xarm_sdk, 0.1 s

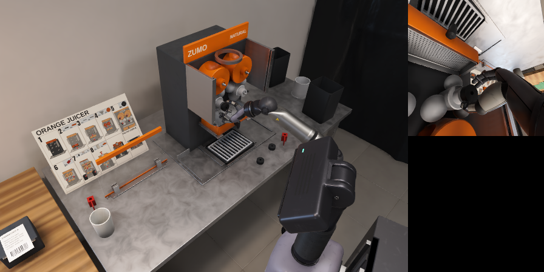R 535 -454 1017, 96 -27 0, 15 54 -83, 43, tips 13 11 104, 20 67 105, 6 67 105, -9 34 55. Base. Camera 74 435 1775, 40 -62 -68, -85 -53 0
arm.set_servo_cartesian([534.7, -453.8, 1017.1, -90.2, 33.9, -105.7])
arm.set_gripper_position(456)
arm.move_thumb(13.0, 11.0, 104.2)
arm.move_index(19.5, 66.9, 104.9)
arm.move_middle(5.6, 66.8, 104.6)
arm.move_ring(-8.8, 34.0, 55.4)
base.move(0.0, 0.0, 0.0)

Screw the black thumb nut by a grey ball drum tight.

arm.set_servo_cartesian([534.4, -456.4, 1017.3, -90.3, -1.5, -106.3])
arm.set_gripper_position(452)
arm.move_thumb(12.6, 11.2, 104.1)
arm.move_middle(5.6, 66.2, 104.6)
arm.move_ring(-8.4, 34.2, 54.9)
base.move(0.0, 0.1, 0.0)
